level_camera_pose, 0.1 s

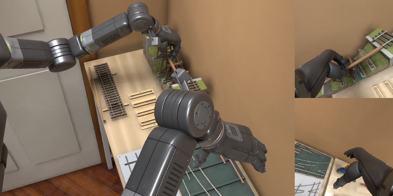R 153 603 352, 0 100 0, 99 0 15, 96, tips 15 -12 123, 21 106 124, 4 106 125, -13 107 122, -28 104 102. L 72 832 915, 0 100 4, -94 1 -34, 4, tips 15 -35 125, 24 -54 126, 6 -54 125, -10 -40 59, -20 -38 54. Base. Camera 964, -1 76 65, 100 1 0
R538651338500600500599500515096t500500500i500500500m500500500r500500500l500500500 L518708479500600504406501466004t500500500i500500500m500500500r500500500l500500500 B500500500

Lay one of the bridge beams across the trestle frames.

L518709479501600502406501466000t501492498i499504499m499505498l501500500
